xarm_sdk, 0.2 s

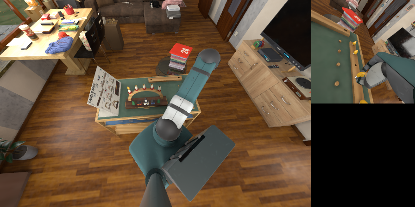R 223 -484 852, 0 0 -100, 30 -96 0, 4, tips 15 34 124, 16 60 125, 6 45 64. Base. Camera -9 130 1709, 38 -31 -87, -63 -77 0
arm.set_servo_cartesian([223.3, -483.9, 852.2, 179.8, 0.2, 17.2])
arm.set_gripper_position(35)
arm.move_thumb(15.0, 33.5, 124.1)
arm.move_index(15.5, 60.0, 125.5)
arm.move_middle(6.1, 44.8, 63.6)
base.move(0.0, 0.0, 0.0)

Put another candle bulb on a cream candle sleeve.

arm.set_servo_cartesian([252.8, -447.8, 881.1, 179.8, 0.2, 21.7])
arm.set_gripper_position(0)
arm.move_thumb(16.2, 49.1, 119.1)
arm.move_index(17.7, 45.2, 120.4)
arm.move_middle(6.1, 44.6, 63.5)
